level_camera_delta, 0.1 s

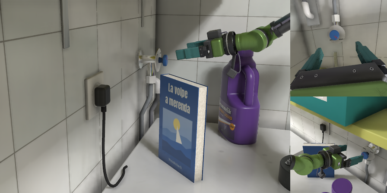R 127 156 1093, -88 22 43, -42 9 -90, 94. Camera 452, 0 27 96, 100 -1 0

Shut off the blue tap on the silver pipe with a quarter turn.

R485511517498500502466
